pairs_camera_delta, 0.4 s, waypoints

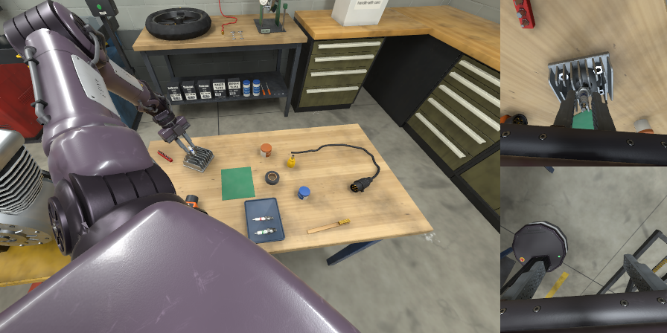R 507 394 166, 0 61 80, 73 55 -41, 110. L -258 -81 790, 39 68 62, 60 -70 38, 22. Base. Head 43 53. Camera 659, 0 -60 -80

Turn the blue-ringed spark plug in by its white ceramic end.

R: position x=+0 y=+0 z=+0 rotation rx=+0.1 ry=+0.0 rz=+0.0 | L: position x=+1 y=+1 z=-1 rotation rx=-7.5 ry=-13.4 rz=-12.5 | base forward=+0 left=+0 turn_left=+0.0
